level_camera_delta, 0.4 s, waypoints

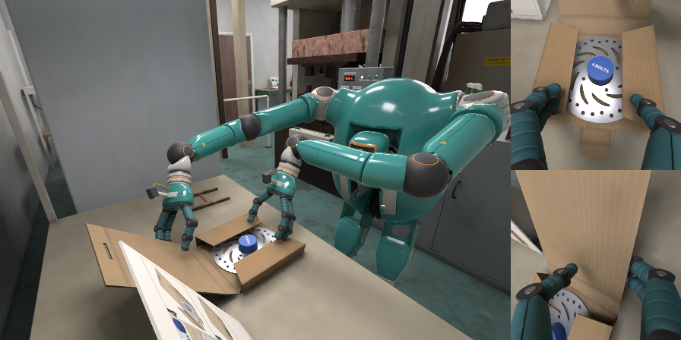R -203 381 490, 2 74 -67, -82 39 41, 54, tips 0 -36 145, 12 35 147, -12 36 147. L 15 394 582, -41 81 -41, -65 5 76, 103, tips 0 60 146, 12 -59 147, -12 -62 147. Base. Camera 447, -1 37 93, 100 3 0

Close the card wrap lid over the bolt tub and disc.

R512474512493473509499t500501500i500499500m500498500 L500502500500500500489t500495500i500503501m500506501
